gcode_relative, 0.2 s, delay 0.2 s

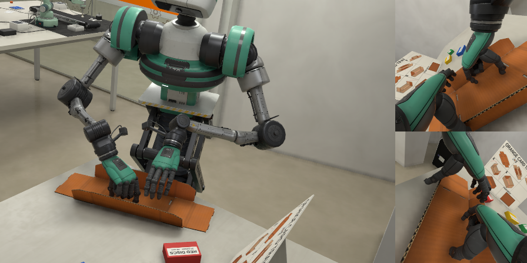R 489 -24 16, 1 0 -100, 31 95 1, 48, tips 14 3 124, 14 88 125, 6 44 73, -9 41 65, -21 39 59. L 449 63 48, 20 0 -98, -98 2 -20, 96, tips 15 33 111, 21 -128 108, 4 -121 113, -14 -109 115, -29 -96 105. Base. Camera 1561 338 772, -90 -14 -41, -21 97 14

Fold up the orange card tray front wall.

T1 G91 G1 X0.0 Y0.0 Z0.0 A0.0 B0.0 C0.0 S50.1
T2 G91 G1 X8.5 Y1.0 Z1.6 A0.2 B0.4 C0.0 S96.0
T2 M100 (thumb) -1.4 0.5 -1.3
T2 M100 (ring) 0.0 -3.1 -2.1
T2 M100 (little) 1.1 -0.2 -0.4
